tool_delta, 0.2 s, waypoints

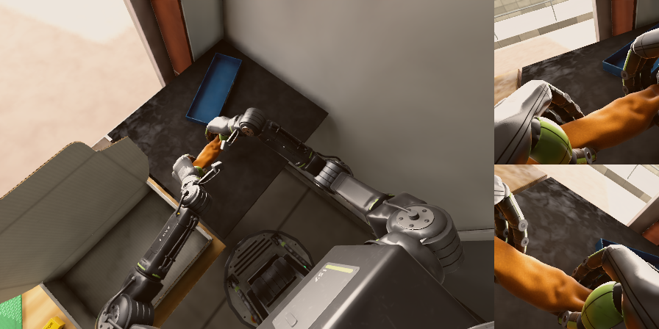R -69 778 356, -12 98 -16, -82 -1 58, 34, tips 16 16 125, 22 65 126, 4 66 127, -13 66 122, -28 58 109. L -133 776 271, 19 90 40, 75 13 -64, 35, tips 16 -14 125, 21 -65 126, 4 -64 126, -12 -63 122, -28 -61 109. Base. Camera 835, 5 94 33, 100 -5 0

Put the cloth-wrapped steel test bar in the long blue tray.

R494523475500500500485t503540488i499482494m501484494r500495499l500500500 L517472483501500500485t502459488i499520493m500513495r500504499l500501500 B500500500
